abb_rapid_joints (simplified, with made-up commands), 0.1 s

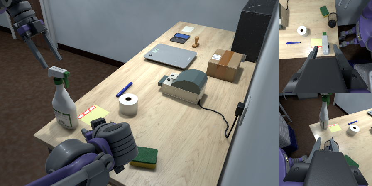R joints 13 -32 98 59 71 -87, 305 -57 192, 42 72 -56, 86 -50 0, 30. L joints 19 7 70 31 93 -110, 423 201 295, 0 -50 -87, -100 -1 0, 54. Torso joints 281. Camera -60 -419 692, 71 39 -59, 49 -87 2
T_ROB_R: MoveAbsJ [12.6,-31.8,98.5,58.5,71.1,-87.0], v10, fine, tool0;
T_ROB_R: g_MoveTo 30.2;
T_ROB_L: MoveAbsJ [19.0,7.2,69.6,30.9,92.5,-109.6], v10, fine, tool0;
T_ROB_L: g_MoveTo 54.0;
Set_torso [281.2];

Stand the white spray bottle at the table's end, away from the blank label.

T_ROB_R: MoveAbsJ [12.7,-31.8,98.5,58.6,71.2,-87.1], v10, fine, tool0;
T_ROB_L: MoveAbsJ [18.7,6.8,70.6,30.9,92.3,-109.3], v40, fine, tool0;
